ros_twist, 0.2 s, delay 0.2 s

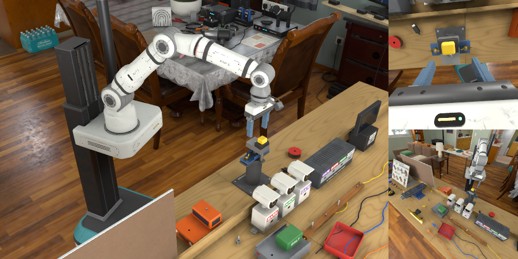R 702 -10 274, -1 0 -100, -37 -93 1, 74. Base. Camera 1039 -1200 1127, -37 73 -57, 90 44 -1

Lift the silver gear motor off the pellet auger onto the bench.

twist: {linear: {x: -0.002, y: -0.002, z: -0.001}, angular: {x: 0.00, y: 0.00, z: 0.00}}
gripper: {position: 0.074}
cmd_vel: {linear: {x: 0.000, y: 0.000}, angular: {z: 0.00}}
